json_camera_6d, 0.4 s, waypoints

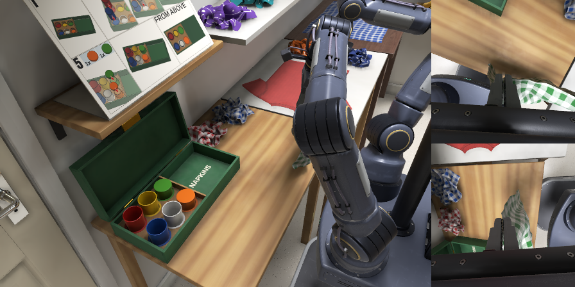R 343 -235 1067, -15 67 72, 87 44 -23, 2. L 243 -112 927, -14 68 72, 21 -69 69, 3. Base. Camera 802, -8 -77 -64
{"right": {"position": [0.343, -0.235, 1.067], "rotation": [0.470, -0.592, 0.654, 0.869, 0.441, -0.226], "gripper": 0.002}, "left": {"position": [0.243, -0.112, 0.927], "rotation": [-0.967, -0.252, 0.047, 0.213, -0.690, 0.692], "gripper": 0.003}, "base": [0.000, 0.000, 0.000]}

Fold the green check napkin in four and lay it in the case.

{"right": {"position": [0.350, -0.242, 1.062], "rotation": [0.485, -0.582, 0.653, 0.861, 0.448, -0.240], "gripper": 0.005}, "left": {"position": [0.245, -0.119, 0.922], "rotation": [-0.959, -0.274, 0.068, 0.244, -0.682, 0.690], "gripper": 0.006}, "base": [0.000, 0.000, 0.000]}
